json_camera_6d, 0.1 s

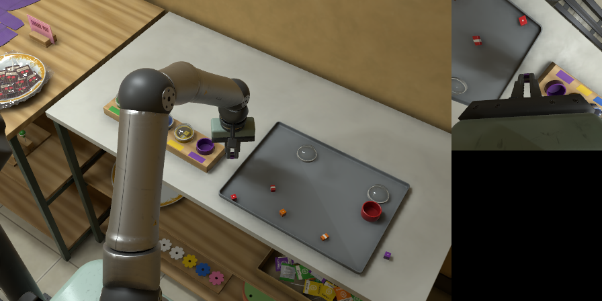R 17 8 1439, -1 64 77, -100 4 -4, 11. Base. Camera 1181, 1 -64 -77
{"arm": {"position": [0.017, 0.008, 1.439], "rotation": [0.057, 0.771, -0.634, -0.998, 0.039, -0.042], "gripper": 0.011}, "base": [0.000, 0.000, 0.000]}

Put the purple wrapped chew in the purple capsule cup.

{"arm": {"position": [0.005, -0.002, 1.442], "rotation": [0.204, 0.757, -0.621, -0.979, 0.153, -0.135], "gripper": 0.007}, "base": [0.000, 0.000, 0.000]}
